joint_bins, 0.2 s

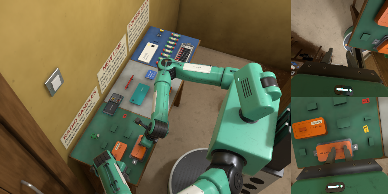R joints 80 1 -90 108 -122 99 104, 458 123 42, 38 1 -92, 0 -100 -1, 27. L joints -43 131 24 113 123 -76 -144, 438 367 81, -38 4 -93, 0 -100 -4, 46. Torso joints 550. Base. Camera 232 625 1240, 22 -52 -82, -92 -39 0

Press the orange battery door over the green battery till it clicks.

127 128 127 127 127 127 128 39 128 128 128 128 128 128 128 107 128 128 128 128
